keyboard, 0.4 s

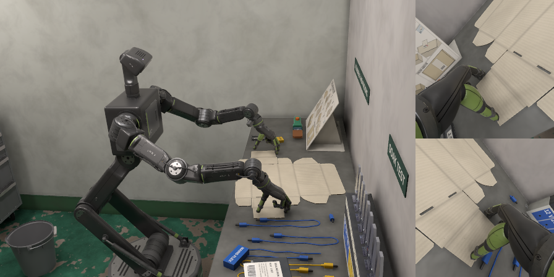R 191 970 1465, -12 99 0, 98 12 14, 96, tips 15 -12 123, 24 105 124, 8 98 126, -10 40 66, -21 39 60. L 233 970 2024, -13 99 4, -95 -13 29, 96, tips 15 12 123, 24 -105 124, 7 -99 126, -9 -40 67, -21 -39 60. Base. Camera 992, -3 40 92, 100 7 0

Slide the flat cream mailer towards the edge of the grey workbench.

R> a1 r1 middle -2 4 -1 L> a1 r1 middle -1 -4 -1 B 1 0 0.0
